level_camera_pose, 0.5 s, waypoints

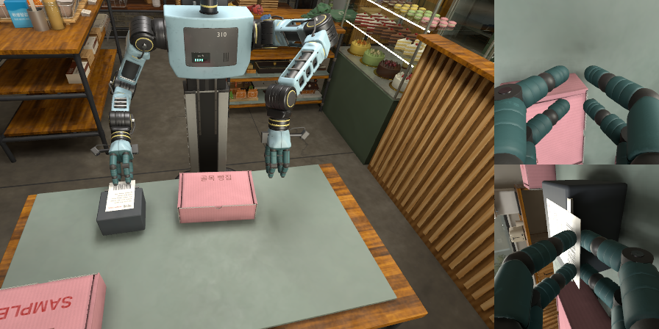R -341 685 641, 21 42 -88, -10 91 41, 0, tips 18 -7 132, 19 8 132, -19 8 132, -19 -7 132. L 131 601 638, 4 94 -34, 12 -34 -93, 13, tips 19 14 131, 19 -15 131, -19 -15 131, -19 15 132. Base. Camera 776, 5 67 74, 100 -7 0
R415671410521542412490591541000t500500500i500500500m500500500r500500500 L533650409504594466512466407013t500500500i500500500m500500500r500500500 B500500500

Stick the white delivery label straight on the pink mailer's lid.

R415661408521542412490591541000t500511496i500489494m500488494r500511493 Lr500499500
